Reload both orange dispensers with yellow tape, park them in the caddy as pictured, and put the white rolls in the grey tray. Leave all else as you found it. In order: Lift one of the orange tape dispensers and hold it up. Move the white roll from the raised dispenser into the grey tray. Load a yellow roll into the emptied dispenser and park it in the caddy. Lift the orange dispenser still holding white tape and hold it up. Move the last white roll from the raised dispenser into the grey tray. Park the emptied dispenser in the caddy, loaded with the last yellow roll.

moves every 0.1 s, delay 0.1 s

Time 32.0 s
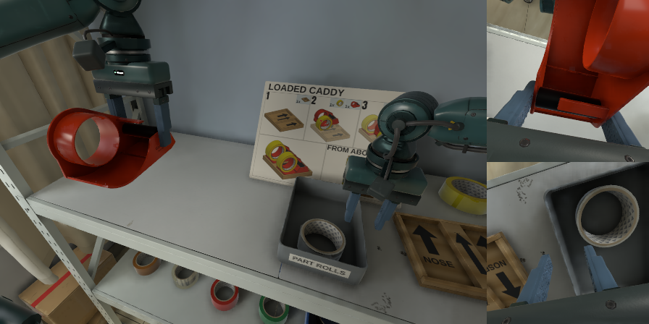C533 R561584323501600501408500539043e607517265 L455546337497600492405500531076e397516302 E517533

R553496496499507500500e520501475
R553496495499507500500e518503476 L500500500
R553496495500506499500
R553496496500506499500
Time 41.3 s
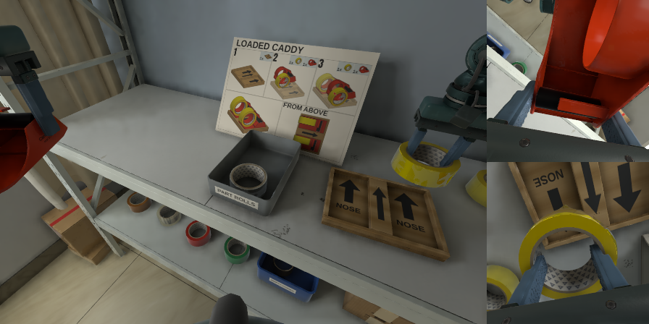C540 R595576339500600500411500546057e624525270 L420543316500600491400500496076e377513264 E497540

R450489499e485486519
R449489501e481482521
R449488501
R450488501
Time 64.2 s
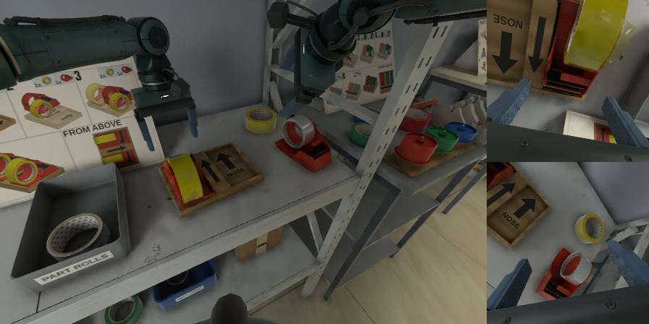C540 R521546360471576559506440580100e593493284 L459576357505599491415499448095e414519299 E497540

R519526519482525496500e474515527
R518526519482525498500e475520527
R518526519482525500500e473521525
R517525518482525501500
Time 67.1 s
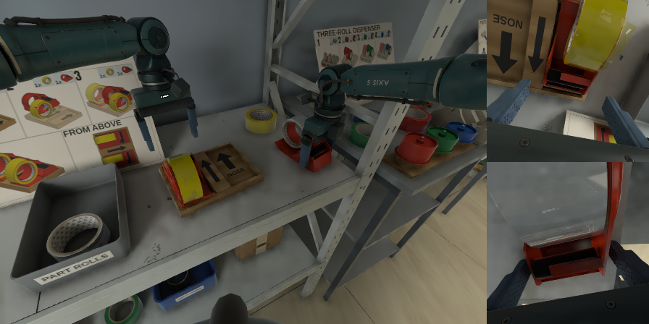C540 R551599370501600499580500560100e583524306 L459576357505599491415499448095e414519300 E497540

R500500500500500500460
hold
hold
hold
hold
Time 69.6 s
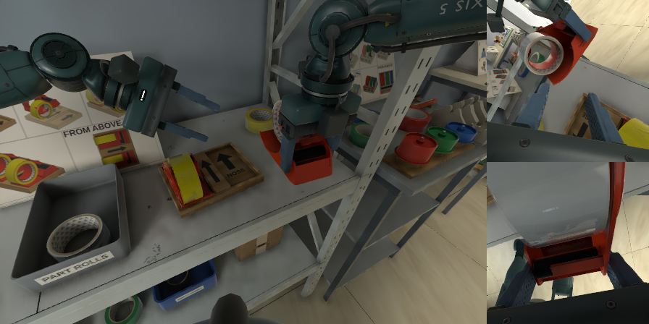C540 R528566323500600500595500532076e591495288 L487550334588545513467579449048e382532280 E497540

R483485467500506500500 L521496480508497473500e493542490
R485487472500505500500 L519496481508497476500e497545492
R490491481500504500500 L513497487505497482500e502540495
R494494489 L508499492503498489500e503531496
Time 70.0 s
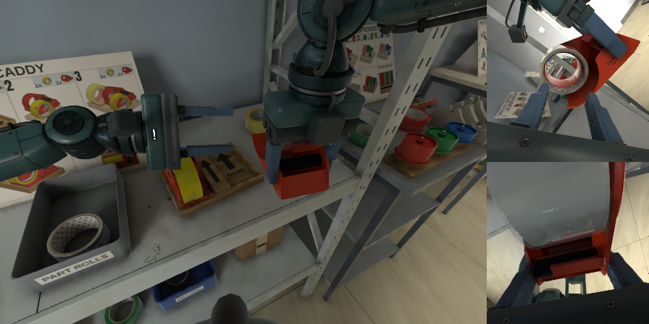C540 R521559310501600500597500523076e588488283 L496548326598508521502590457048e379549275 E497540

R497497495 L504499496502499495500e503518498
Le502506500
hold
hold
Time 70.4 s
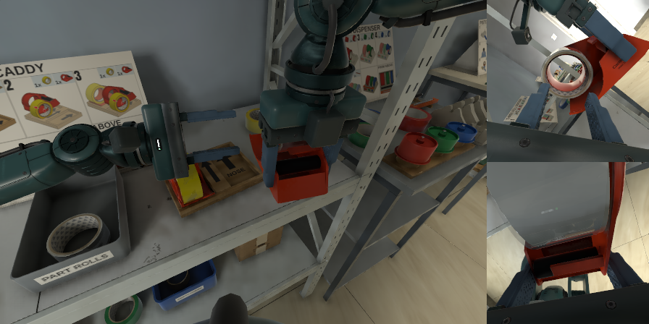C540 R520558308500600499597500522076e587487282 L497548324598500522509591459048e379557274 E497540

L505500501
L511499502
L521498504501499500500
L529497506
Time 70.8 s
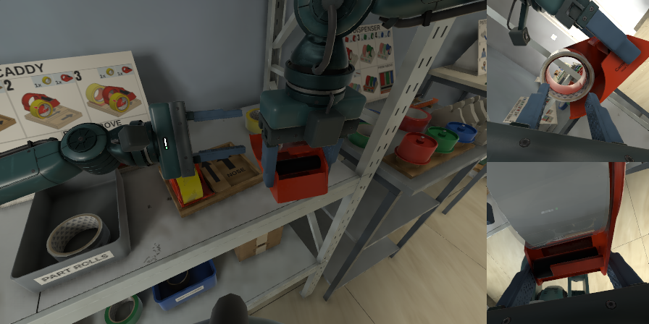C540 R520558308500600500597500522076e587487282 L499548325598500522509591459048e381556276 E497540

L530498506
L526500506
R500499500 L518500504
L511500502
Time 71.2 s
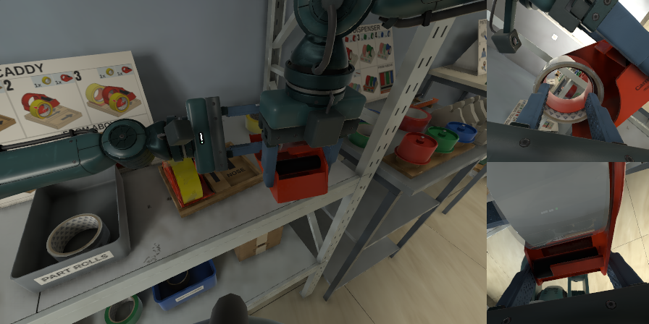C540 R520558308501600500597500522076e587487282 L513547328597500523509591460048e389552286 E497540

L505500501
hold
hold
L501500500500500500514
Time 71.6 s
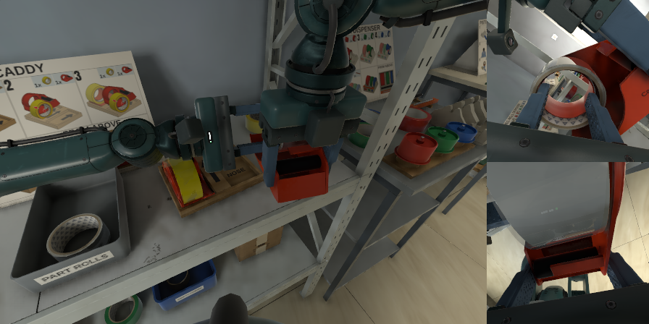C540 R520558308500600500598500522076e587487282 L515547328597500523509591460048e391550288 E497540

L502500500
L502500500
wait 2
L500500500
L497500499
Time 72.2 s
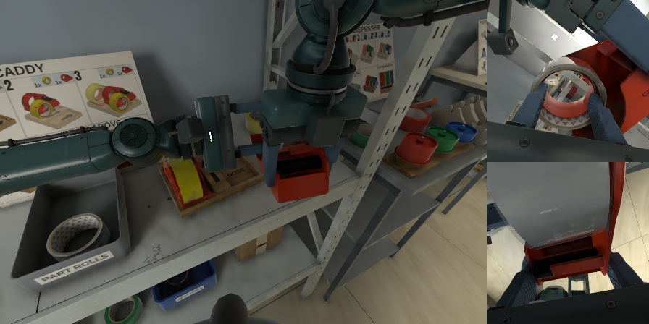C540 R520558308500600499598500522076e587487282 L515547328597500523509591460053e391550289 E497540

L492500498
L487500497
L484500496
L483500496
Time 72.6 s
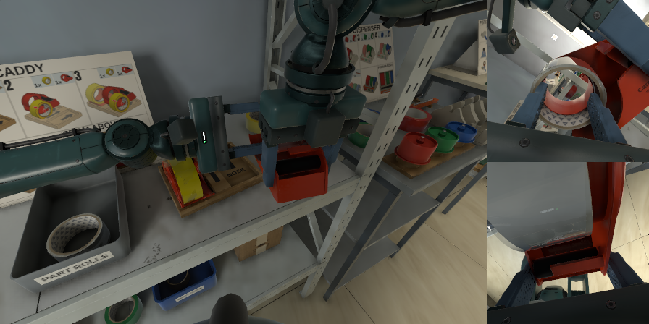C540 R520558308500600500597500523076e587487282 L512547327597500523509591460053e389552286 E497540

L480500495
L475500494
L471500493
L477500494
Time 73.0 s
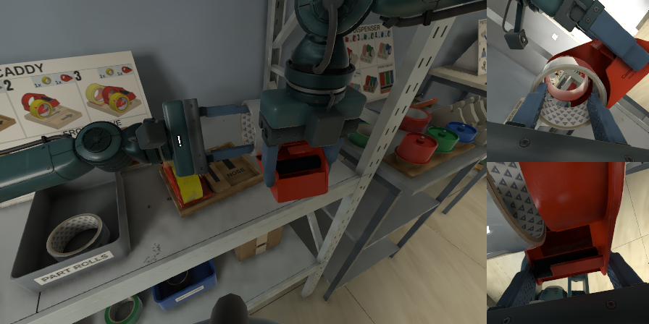C540 R520558308500600500597500522076e587487282 L503547325597500523509591460053e382555279 E497540

L486500497
L494500499
hold
hold
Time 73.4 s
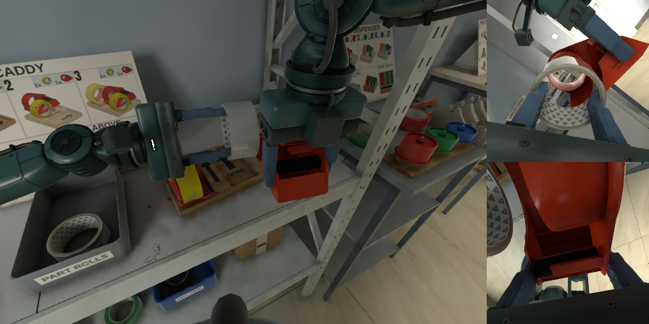C540 R520558308500600500597500522076e587487282 L495547323597500523509591460053e378558272 E497540

hold
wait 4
L494500498
L485500496
L472500493
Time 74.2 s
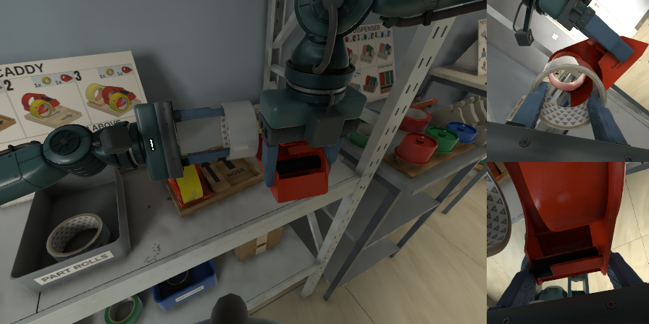C540 R520558308500600500597500522076e587487282 L494547323597500523509591460053e378558271 E497540

L461500491500500501500
L457504493498499506500
L458508497497499512500
L461512503496499518500
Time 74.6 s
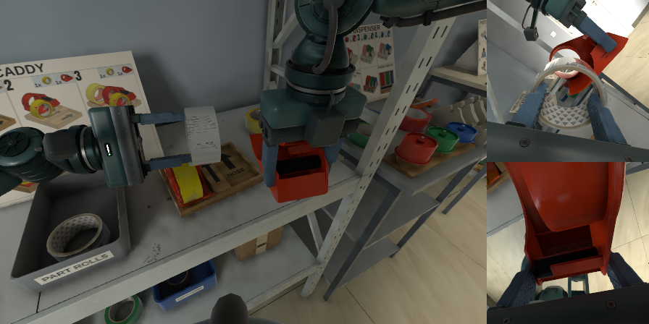C540 R520558308500600500597500522076e587487282 L479548320597504524506591459053e371557257 E497540

L463515507494498522500
L463517508493497524500
L463517508492497525500
L463517508492497525500
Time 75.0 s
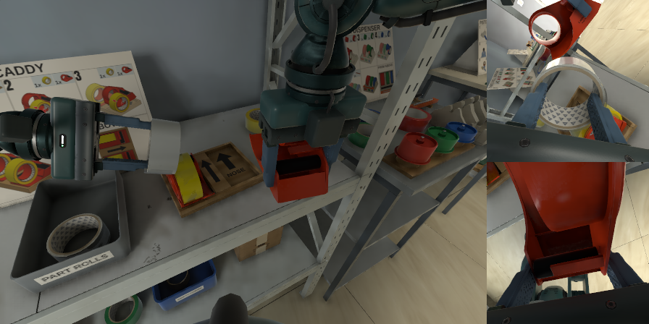C540 R520558308500600500597500522076e587487282 L462554322590536525479585452053e367548251 E497540

L462517508492497525500
L462516507492497525500
L462515507492497524500
L461515507492497524500
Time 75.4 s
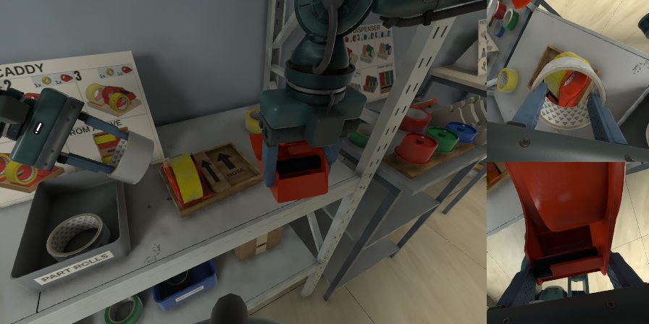C540 R520558308500600500597500522076e587487282 L447561325572566523455568442053e367544254 E497540

L461514506491498524500
L461513505491498524500
L461513505491497524500
Re499500500 L461513505491497524500e508492518
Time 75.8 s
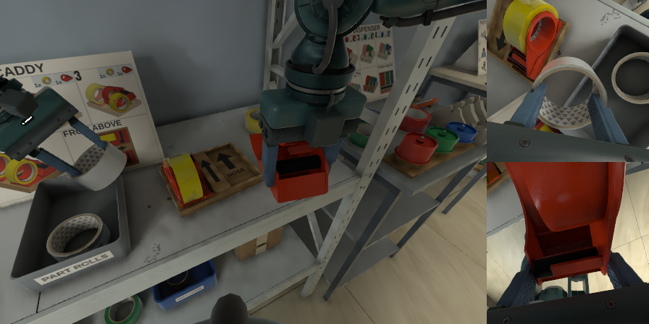C540 R520558308500600500597500522076e587487282 L427568329537592514436536432056e370542260 E497540

L463512505490498523500e509492518
L471509504492499518500
L481506503495499512500
L491503501498500506500
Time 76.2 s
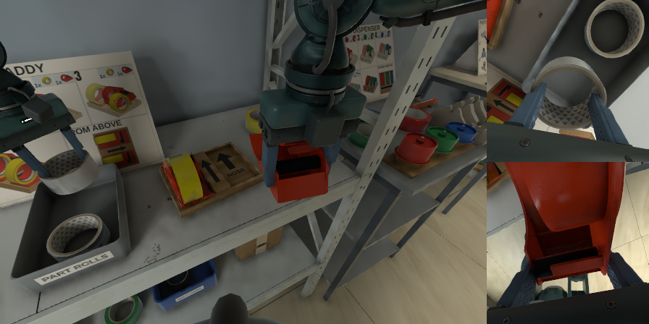C540 R520558308500600500597500522076e587487282 L412573331506600502432505427056e373539267 E497540

hold
L501500500
hold
hold
hold
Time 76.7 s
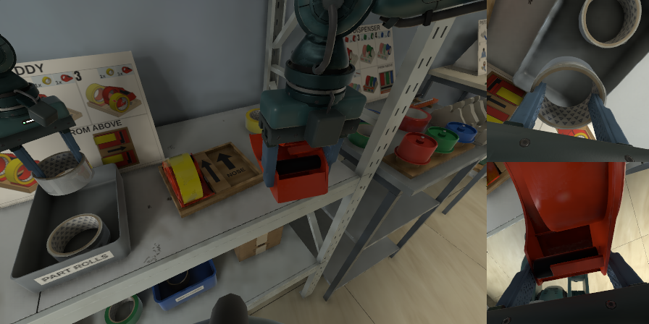C540 R520558308500600500597500522076e587487282 L409574331500600500432500426056e374539268 E497540

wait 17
L499507500499500500500
L499515499
L500527499499500500500
L500536499
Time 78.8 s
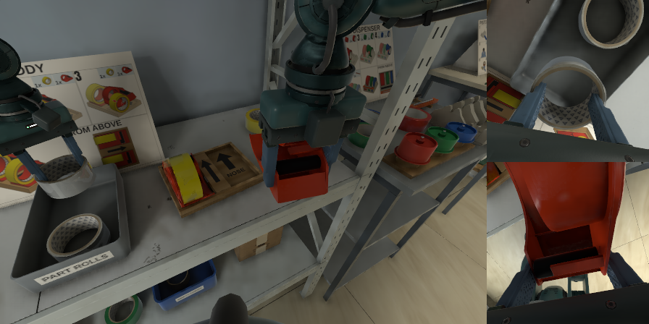C540 R520558308500600500597500522076e587487282 L409577331500600499432499427056e374540268 E497540

L500536499
L500531499
L500521499
L500512500
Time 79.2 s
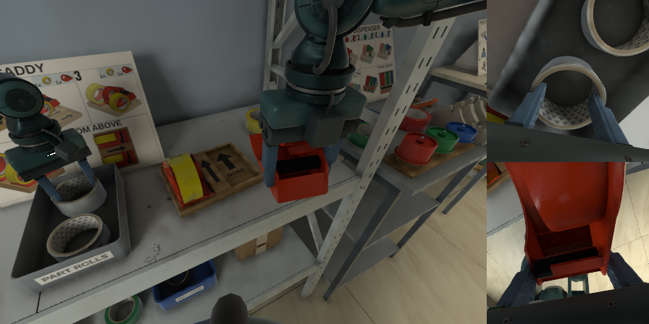C540 R520558308500600500597500522076e587487282 L409591331500600498432499426056e373545266 E497540

hold
hold
L499504500
hold
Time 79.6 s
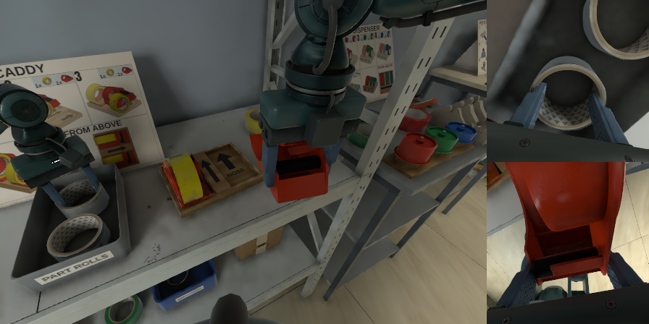C540 R520558308500600500597500522076e587487282 L409594331501600499432500426056e373546266 E497540

hold
L499504500499500500487
hold
hold
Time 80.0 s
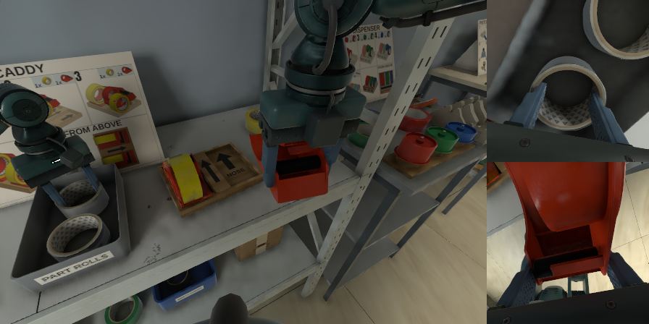C540 R520558308500600500597500522076e587487282 L409594331501600498432499426056e373546266 E497540

L500501500
hold
L501496500
L500492500
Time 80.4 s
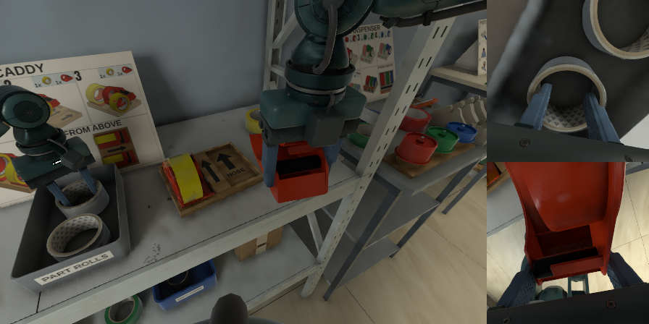C540 R520558308500600500597500522076e587487282 L409595331501600498432499426043e373546266 E497540

L500483500
L500472500
L500463500e501486504
L500458500e503485505
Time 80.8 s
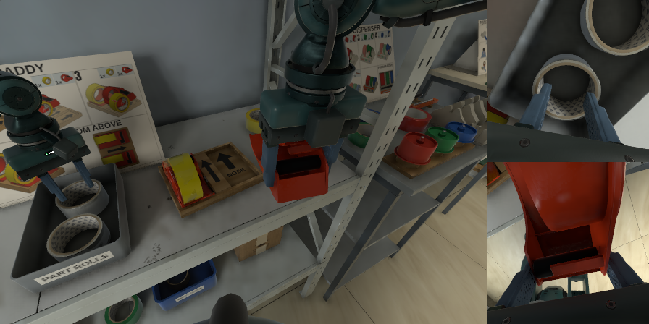C540 R520558308500600500597500522076e587487282 L409588331501600498432499426043e373544267 E497540

L500459500e503487505
L500463500e504486506
L501471500
L501481500
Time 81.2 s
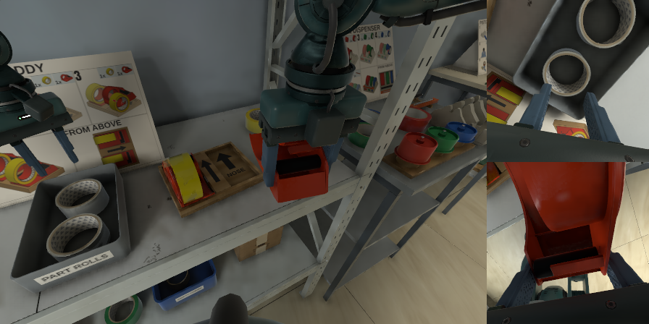C540 R520558308500600500597500522076e587487282 L409572331501600498432499427043e374538269 E497540

L500491500
L500497500
hold
hold
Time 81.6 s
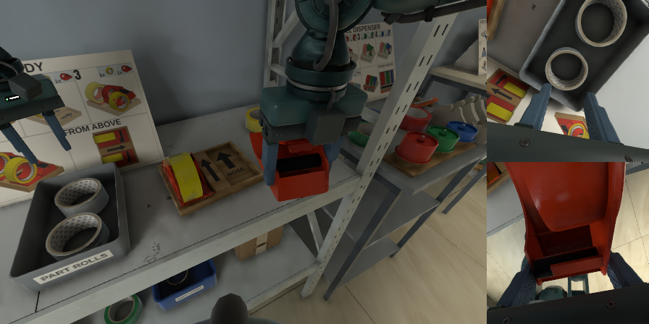C540 R520557308500600500597500522076e587487282 L409564331500600498432499427043e375535270 E497540

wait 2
B500499499
B502497491
L500500500 B506494478
B509489464
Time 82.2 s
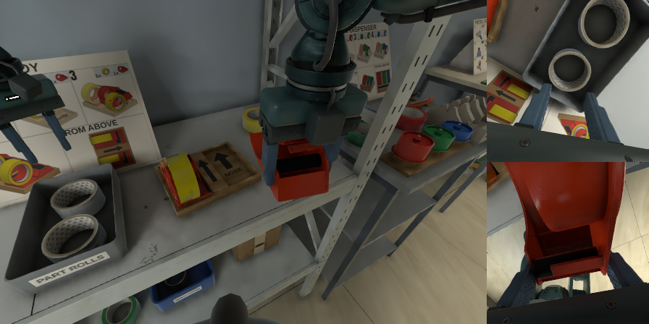C540 R520557308501600500597499522076e587487282 L409564331501600498432499427043e375535269 E497540

B512485452
B514482443
B516479435
B517478430
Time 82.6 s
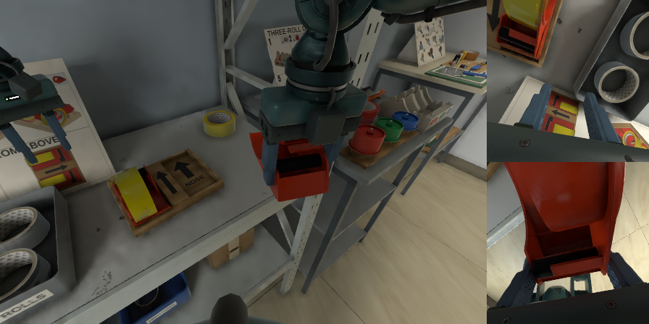C540 R520557308500600500597500522076e585487283 L409564331501600498432499427043e373535266 E497540

B517477428
B517477428
B516478431
B515480437
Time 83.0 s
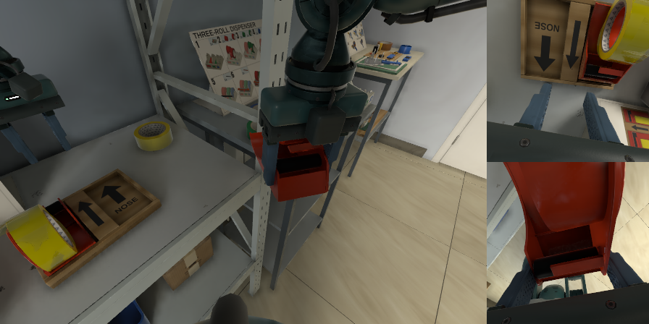C540 R520558308500600500597500522076e584487283 L409564331500600498432499427043e373535266 E497540

B513483445
B511487456
B508490468
B504494481
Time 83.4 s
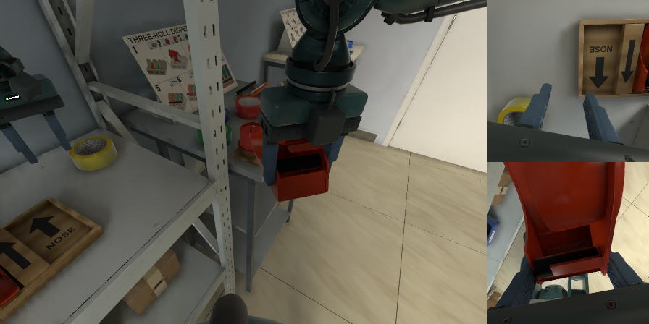C540 R520558308500600500597500522076e586487282 L409564331500600498432498427043e374535268 E497540

hold
hold
hold
hold
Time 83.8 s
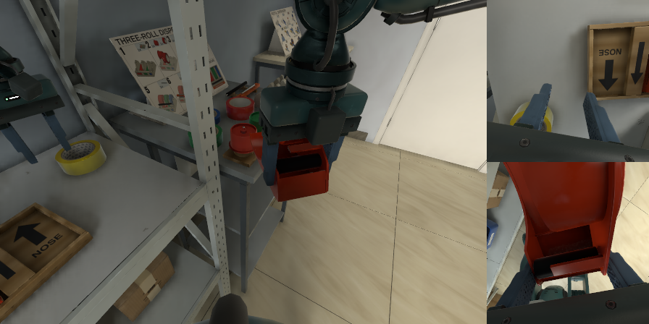C540 R520557308500600500597500522076e587487282 L409564331500600498432499427043e375535270 E497540

hold
L500500500
hold
hold
L497502504500502500500
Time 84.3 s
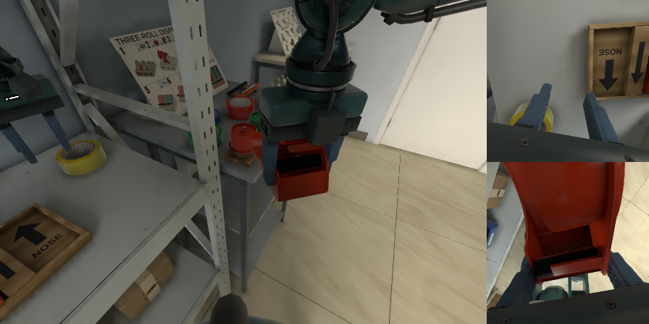C540 R520558308500600500597500522076e587487282 L409564331500600498432499427043e375535270 E497540

L492505510500504500500e502497503
L486509520500508500500e504496506
L480512528501512500500e507497511
L475516533501514501500
